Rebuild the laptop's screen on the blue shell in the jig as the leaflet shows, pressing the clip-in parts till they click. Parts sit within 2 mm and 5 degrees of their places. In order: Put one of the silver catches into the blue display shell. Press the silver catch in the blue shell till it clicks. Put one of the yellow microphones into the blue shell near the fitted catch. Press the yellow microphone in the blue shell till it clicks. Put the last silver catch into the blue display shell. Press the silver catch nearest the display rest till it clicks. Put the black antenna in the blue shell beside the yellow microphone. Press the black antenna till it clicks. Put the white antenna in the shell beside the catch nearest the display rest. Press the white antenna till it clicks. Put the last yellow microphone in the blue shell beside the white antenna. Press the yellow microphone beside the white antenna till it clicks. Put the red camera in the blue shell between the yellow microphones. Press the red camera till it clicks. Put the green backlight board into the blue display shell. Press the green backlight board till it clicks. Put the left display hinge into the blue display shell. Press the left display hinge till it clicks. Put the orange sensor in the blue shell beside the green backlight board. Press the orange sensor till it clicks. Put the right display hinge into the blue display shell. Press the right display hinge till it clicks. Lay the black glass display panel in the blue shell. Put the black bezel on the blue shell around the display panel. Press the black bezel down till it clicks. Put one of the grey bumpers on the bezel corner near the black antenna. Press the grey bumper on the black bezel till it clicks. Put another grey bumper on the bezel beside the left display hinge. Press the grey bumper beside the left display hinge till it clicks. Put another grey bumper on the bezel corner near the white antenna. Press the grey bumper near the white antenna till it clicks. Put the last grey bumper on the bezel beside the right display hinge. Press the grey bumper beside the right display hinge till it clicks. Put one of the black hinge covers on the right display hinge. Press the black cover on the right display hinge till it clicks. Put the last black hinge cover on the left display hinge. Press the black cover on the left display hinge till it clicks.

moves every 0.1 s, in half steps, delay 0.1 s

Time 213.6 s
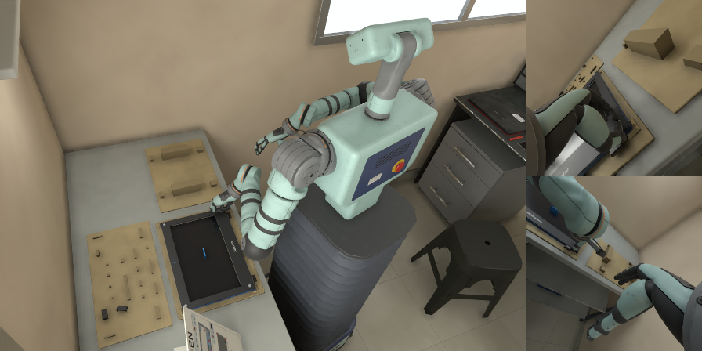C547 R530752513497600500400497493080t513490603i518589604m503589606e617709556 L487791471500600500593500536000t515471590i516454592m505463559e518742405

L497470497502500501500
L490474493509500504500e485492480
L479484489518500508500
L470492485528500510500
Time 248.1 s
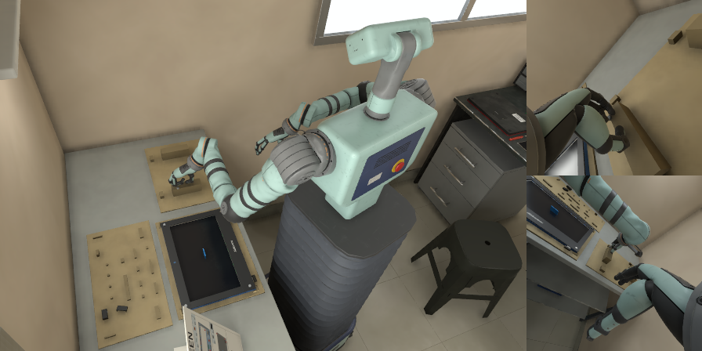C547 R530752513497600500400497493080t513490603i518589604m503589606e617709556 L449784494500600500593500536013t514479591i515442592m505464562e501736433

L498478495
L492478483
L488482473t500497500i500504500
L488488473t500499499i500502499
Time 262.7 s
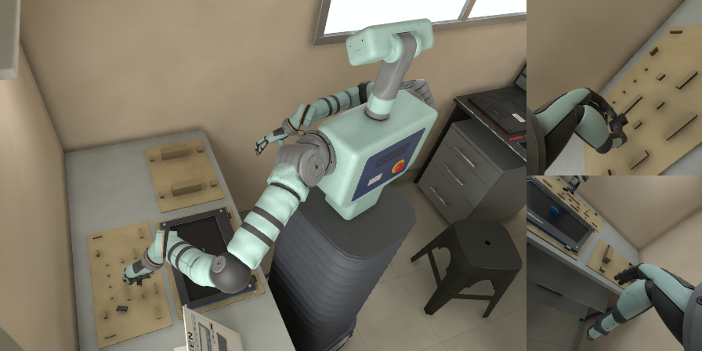C547 R530752513497600500400497493080t513490603i518589604m503589606e617709556 L432782397500600501593500537004t514473590i515451591m506463555e501701360

L574498580e522544514
L574496580e522548520
L573496579e524552526
L570498580503498499500e525556533
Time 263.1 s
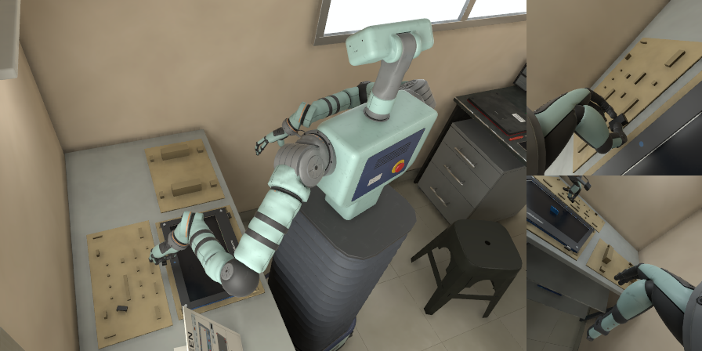C547 R530752513497600500400497493080t513490603i518589604m503589606e617709556 L448782414500600502593499538004t514473590i515451591m506463555e506710363

L570498580e529558539
L573498579e533560545
L573498577e537560551
L573498579502498501500e539558556
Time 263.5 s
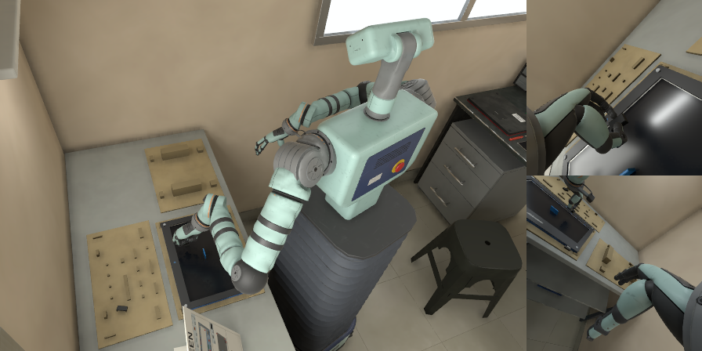C547 R530752513497600500400497493080t513490603i518589604m503589606e617709556 L463782432500600503592499538004t514473590i515451591m506463555e513723372

L573496579e541554561
L573496579503500499500e543552567
L573498579e546546570
L570498576503498499500e548540571
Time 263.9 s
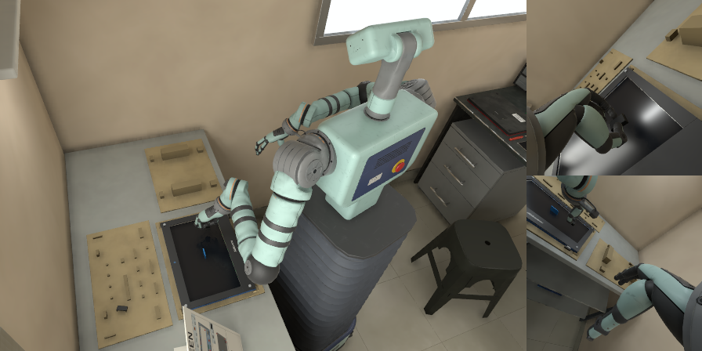C547 R530752513497600500400497493080t513490603i518589604m503589606e617709556 L479782450500600504592498539004t514473591i515451591m506463555e522736385

L565498572e542530568
L555512559e531520555
L539522541e516510538
L520526519e501504518
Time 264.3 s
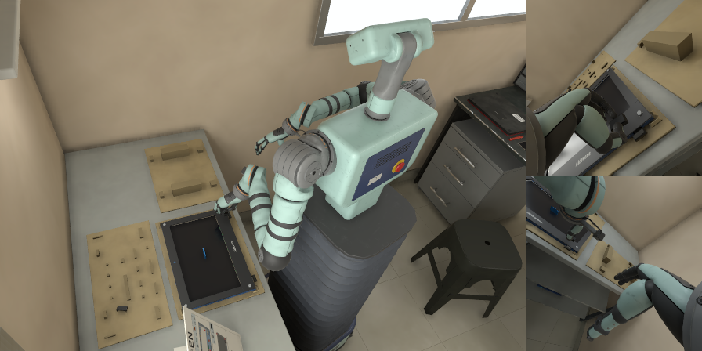C547 R530752513497600500400497493080t513490603i518589604m503589606e617709556 L494784466500600505592498540004t514473591i515451591m506463555e532743401

L507522505e494500504
L501512498e494500498
Le496500498
hold
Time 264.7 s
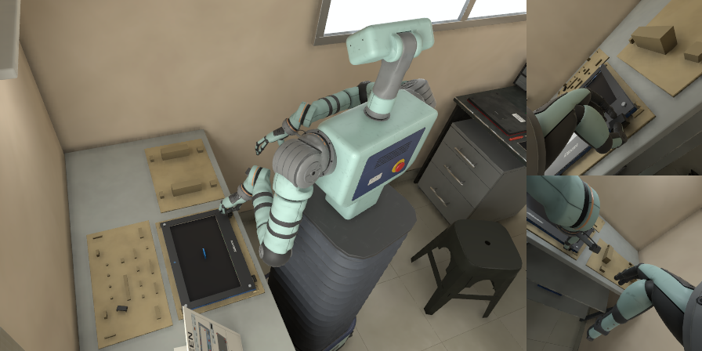C547 R530752513497600500400497493080t513490603i518589604m503589606e617709556 L495789468500600505592498540004t514473591i515451591m506463555e531743402

hold
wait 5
L501496498
hold
L501498498
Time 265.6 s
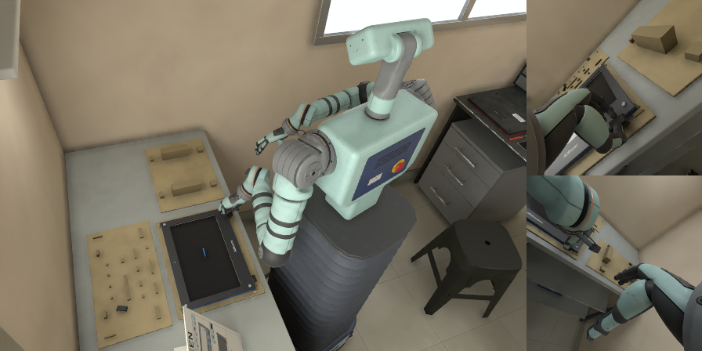C547 R530752513497600500400497493080t513490603i518589604m503589606e617709556 L495789468500600505592497540004t514473591i515451591m506463555e531743402

L501498498
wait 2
L501502498
L501506498
L501506498
L501506498t501497499i500502500
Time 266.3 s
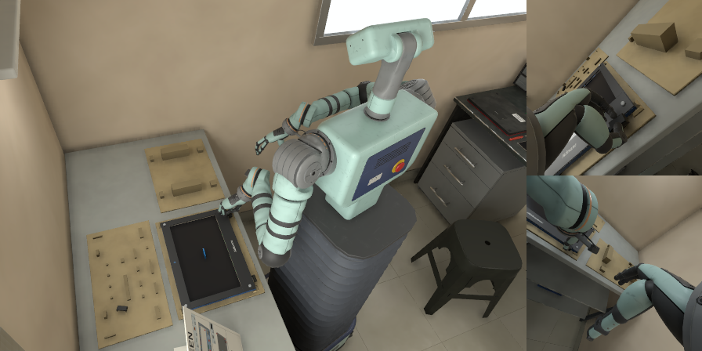C547 R530752513497600500400497493080t513490603i518589604m503589606e617709556 L495790468500600505592498540004t514473591i515451591m506463555e530743402

L501504498t500499500i500501500
L501502498t500501500i500499500
Lt500502500
Lt500503500i500497500
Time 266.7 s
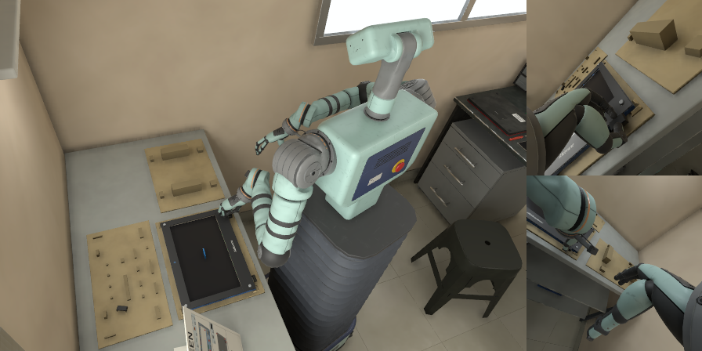C547 R530752513497600500400497493080t513490603i518589604m503589606e617709556 L495791468500600505592498540005t515474591i515450592m506463555e530743401

Lt499504500i499495500m500500501
Lt500502500i499495500m500501504
L503496499m500500505
L503490499m500500505
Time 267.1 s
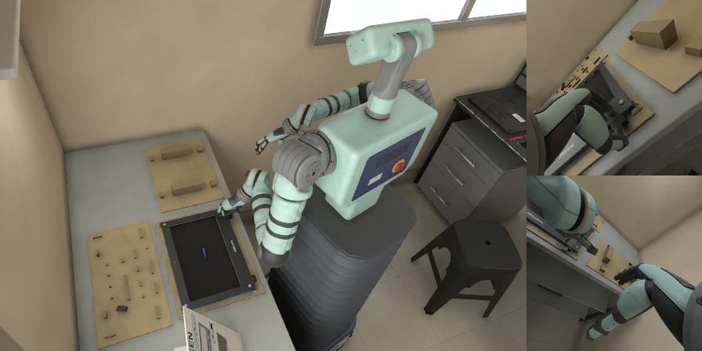C547 R530752513497600500400497493080t513490603i518589604m503589606e617709556 L495791468500600505592498540010t514477591i515445592m506463558e530743401

L507482499
L521488502494506499500
L531498505489510500500m500500501
L521504502493506501500
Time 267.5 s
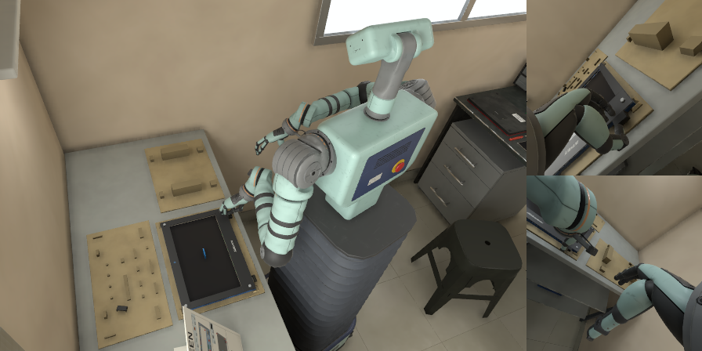C547 R530752513497600500400497493080t513490603i518589604m503589606e617709556 L499790468501600501593499537011t514477591i514444592m506463562e533744402

L508510501497502501500
L502514501e487498501
L501514498
L503516499
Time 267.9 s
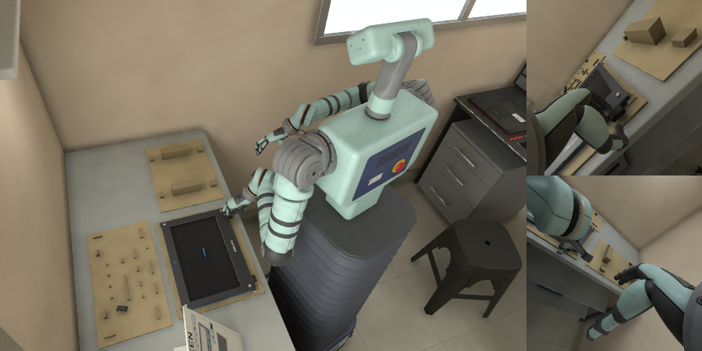C547 R530752513497600500400497493080t513490603i518589604m503589606e617709556 L499792468500600500593500536010t514477591i515445589m506463562e531743403

L503518499
Li499499504
L504516502i499498505
Li499498506
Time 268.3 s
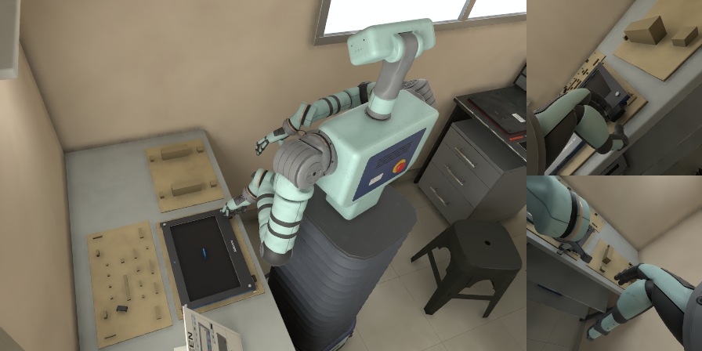C547 R531752513497600500400497493080t513490603i518589604m503589606e617709556 L499792468499600500593501536010t514477591i515445588m506463562e531743403

hold
L502512501i499498507
L502500501
L501484498
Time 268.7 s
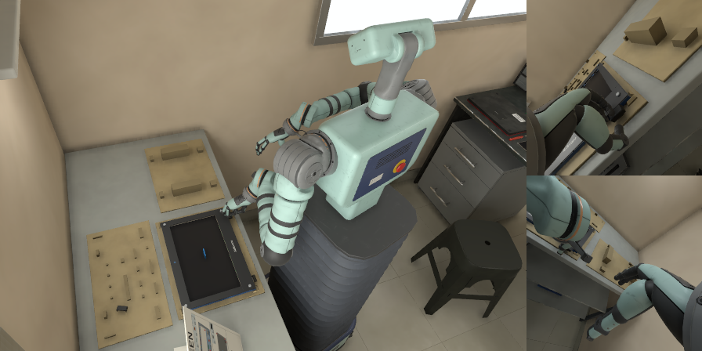C547 R531752513497600500400497493080t513490603i518589604m503589606e617709556 L499791468499600500593501536010t514477591i515445591m506463562e532743403

L492460488i499497505
L481442474501498498500i500498501
L465458454500486500500i500501497e507496479
L453482438500474500500i501502496e503494477
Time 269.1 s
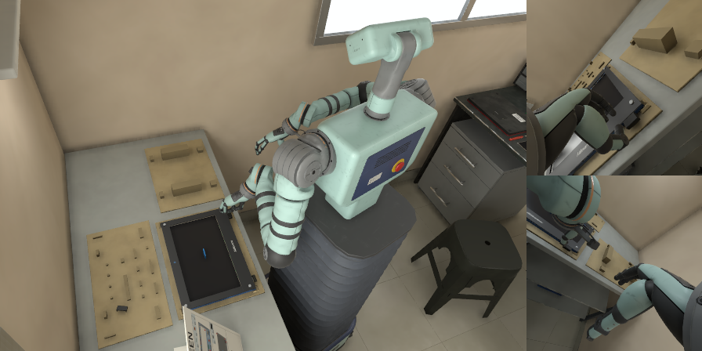C547 R530752513497600500400497493080t513490603i518589604m503589606e617709556 L495783463500600500592499540011t514477591i514443595m506463562e534743400

L442494427500468500500e500492474
L436496422499468502500e495490472
L435498419499470502500e492490473
L435498419497472501500e491490476
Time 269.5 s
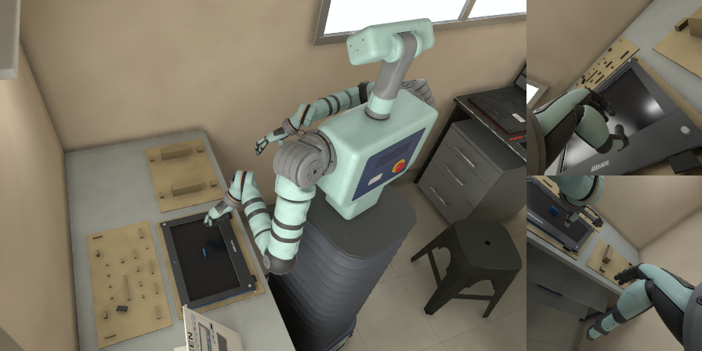C547 R530752513497600500400497493080t513490603i518589604m503589606e617709556 L483782449500600501581499558011t515477591i515445592m506463562e534741395

L435498419497472501500e485492478
L435498419500470500500e482492481
L435498418500470500500e480492485
L435496419499470502500e477492488
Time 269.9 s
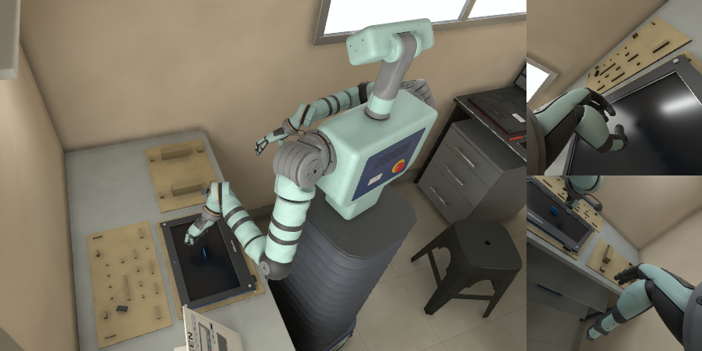C547 R530752513497600500400497493080t513490603i518589604m503589606e617709556 L466783428501600501564499577011t515477591i515445592m506463562e530739389

L436496420499472502500e472492490
L436496420499472502500e467490490
L435496419497470501500e461490494
L435496419497470501500e456488496
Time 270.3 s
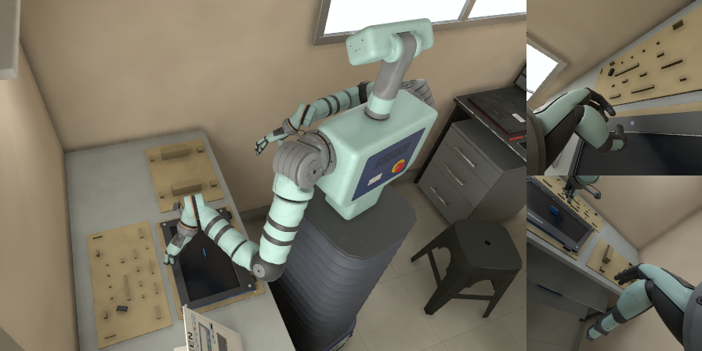C547 R530752513497600500400497493080t513490603i518589604m503589606e617709556 L453783413501600501548499588011t515477591i515445592m506463562e525737387

L436496420499472502500e454486495
L436496422499472502500e449482497
L435496419499470502500e444480500
L436496422499470502500e440476502
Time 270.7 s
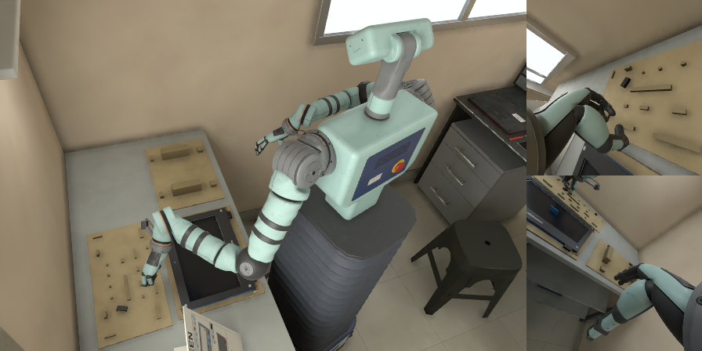C547 R530752513497600500400497493080t513490603i518589604m503589606e617709556 L438783395501600500527499596011t515477591i515445592m506463562e514734387

L440496426499472502500e439474504
L446498433497474501500e439470506
L459508448497480501500
L474518465499490502500
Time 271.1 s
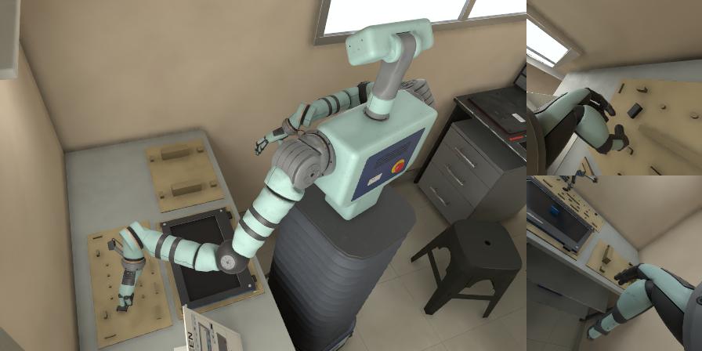C547 R530752513497600500400497493080t513490603i518589604m503589606e617709556 L424784378501600501505499600011t515477591i515445592m506463562e498727388

L488522482499496502500
L498518495
L503510499
hold
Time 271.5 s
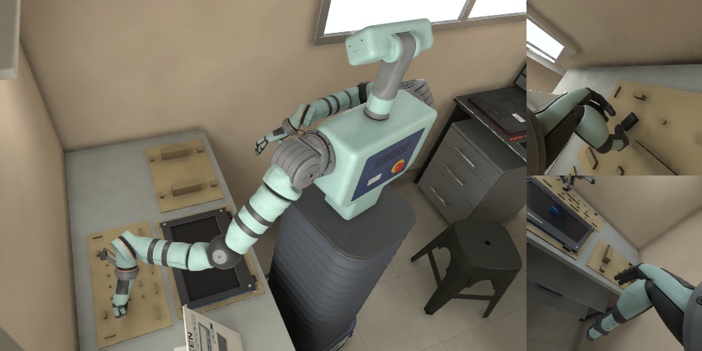C547 R530752513497600500400497493080t513490603i518589604m503589606e617709556 L423788376500600500503500600011t515477591i515445592m506463562e495726389

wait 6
L502496501
L504496502
hold
hold
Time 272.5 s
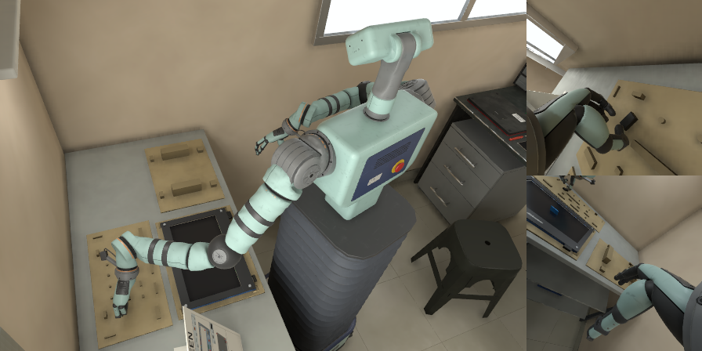C547 R530752513497600500400497493080t513490603i518589604m503589606e617709556 L423789376500600500503500600011t515477591i515445592m506463562e495726389

hold
L493506501
L486514503
L488514502
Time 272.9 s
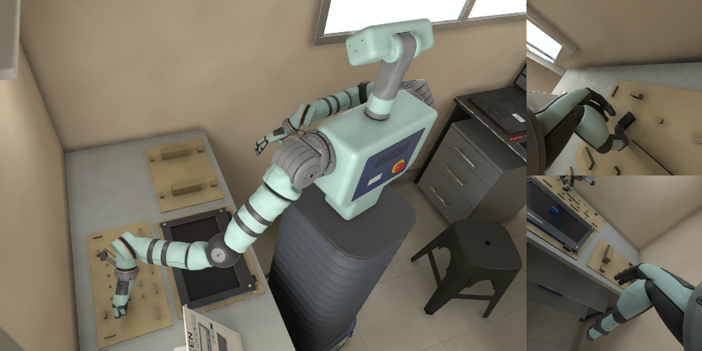C547 R530752513497600500400497493080t513490603i518589604m503589606e617709556 L422790376500600500503500600011t515477591i515445592m506463562e494725390

L496512500t500498500i500503500
L502508501t500496500i500505500
L504502500t500496500i500505500
Lt500497500i501505500
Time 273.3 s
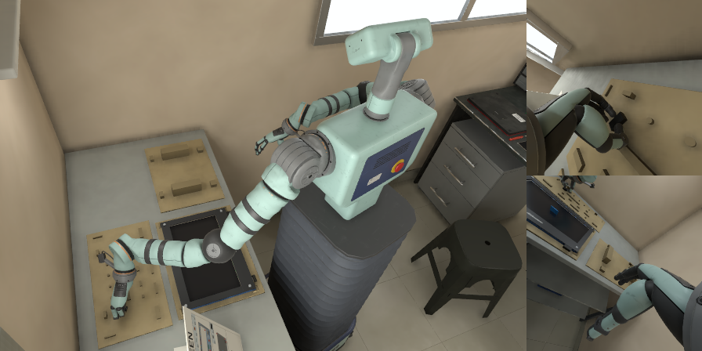C547 R530752513497600500400497493080t513490603i518589604m503589606e617709556 L420793377500600500503500600007t515475591i515448592m506463562e492724393

L503498499500498500500t500498500i501505500
Lt500501499i500502499
L502498501500500500500t500499498i500502497m500500498
Li500502498m500500497
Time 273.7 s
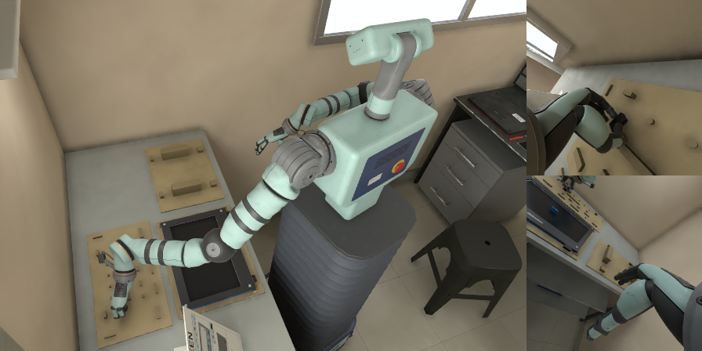C547 R530752513497600500400497493080t513490603i518589604m503589606e617709556 L420793376500600500502500600005t514475591i515451592m506463562e491724393

Lt501496499i501503499
L503496499m500500497
hold
L503494499i500503499m500500497
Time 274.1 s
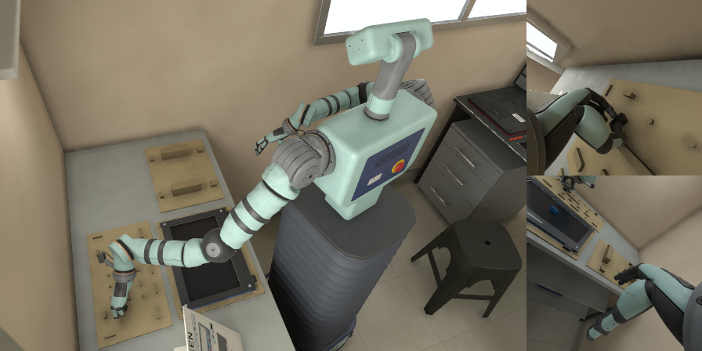C547 R530752513497600500400497493080t513490603i518589604m503589606e617709556 L420793377500600500502500600004t515474590i516451591m506463558e491724393

L503482499
L506468501
L525464507500506500500
L548466514500514500500
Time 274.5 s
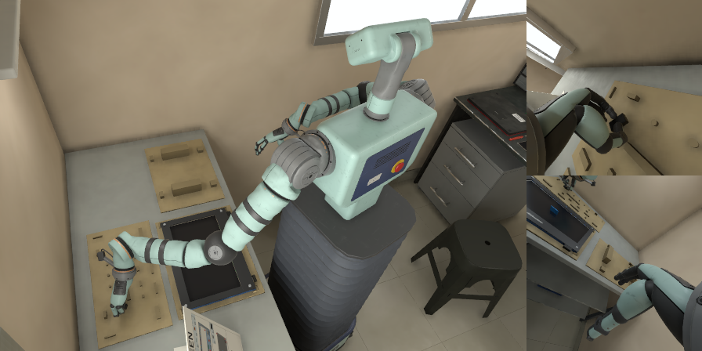C547 R530752513497600500400497493080t513490603i518589604m503589606e617709556 L421789377500600500503500600004t515474590i515451591m506463556e493725391

L572476520502522501500e582522451
L592488524502530501500e596518444
L602496527502534501500e602510446
L603498529502534501500e600500450
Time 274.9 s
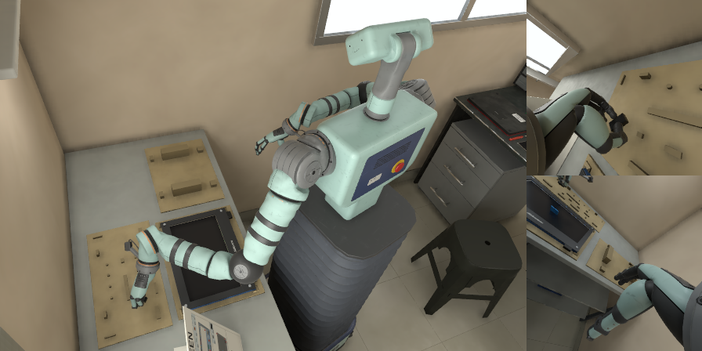C547 R530752513497600500400497493080t513490603i518589604m503589606e617709556 L437785382499600501522500598004t515474590i515451591m506463556e510730381

L603498529502534501500e595490452
L605500530503534499500e590480454
L605498530503534499500e583472455
L605498530503532499500e578464455
